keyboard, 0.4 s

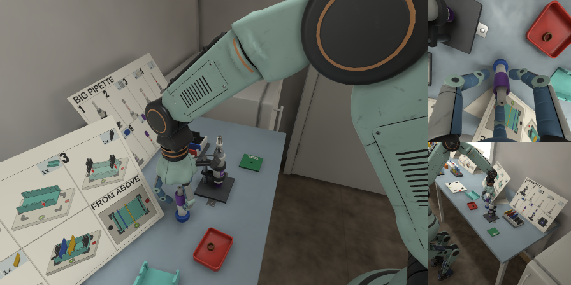R -82 498 416, 0 100 -1, -42 0 -91, 40, tips 0 -28 146, 24 14 147, -24 14 147. Camera 574, 1 61 80, 100 -1 0

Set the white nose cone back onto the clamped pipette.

> f32 x12 thumb 0 5 -1 index -7 -4 -2 middle 6 -5 -2
